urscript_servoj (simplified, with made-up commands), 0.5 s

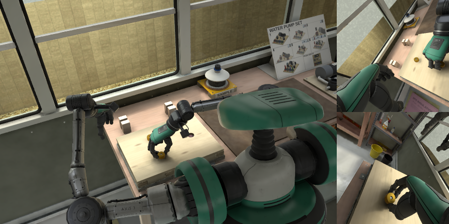R joints 103 7 -88 93 85 -55 10, 422 202 68, 0 0 -100, 22 97 0, 17, tips 10 31 123, 25 65 124, 5 61 123, -10 43 56, -22 42 51. L joints 63 82 -17 102 99 -89 -9, 470 390 229, 0 0 -100, -87 49 0, 70, tips 15 -4 124, 21 -89 126, 4 -90 125, -13 -90 122, -28 -92 108. Torso joints 189. Base. Camera -434 434 950, 76 -24 -60, -34 -94 -6
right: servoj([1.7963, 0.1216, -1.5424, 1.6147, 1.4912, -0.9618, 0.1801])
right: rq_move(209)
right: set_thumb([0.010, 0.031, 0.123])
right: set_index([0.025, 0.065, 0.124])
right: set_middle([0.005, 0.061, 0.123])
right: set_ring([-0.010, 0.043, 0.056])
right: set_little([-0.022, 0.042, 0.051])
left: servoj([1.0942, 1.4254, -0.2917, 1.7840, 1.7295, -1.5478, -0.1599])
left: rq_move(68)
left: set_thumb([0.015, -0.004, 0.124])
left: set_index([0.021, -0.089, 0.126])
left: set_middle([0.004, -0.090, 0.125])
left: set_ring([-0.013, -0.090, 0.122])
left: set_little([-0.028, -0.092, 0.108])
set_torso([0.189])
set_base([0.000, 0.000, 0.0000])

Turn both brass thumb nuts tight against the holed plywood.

right: servoj([1.8322, 0.1154, -1.5746, 1.6621, 1.3636, -0.9722, 0.4582])
right: rq_move(249)
right: set_thumb([0.023, 0.064, 0.107])
right: set_index([0.021, 0.050, 0.119])
right: set_middle([0.006, 0.051, 0.119])
left: servoj([1.0933, 1.4250, -0.2921, 1.7811, 1.7296, -1.5471, -0.1625])
left: set_middle([0.004, -0.090, 0.126])
set_base([0.000, 0.000, -0.0001])
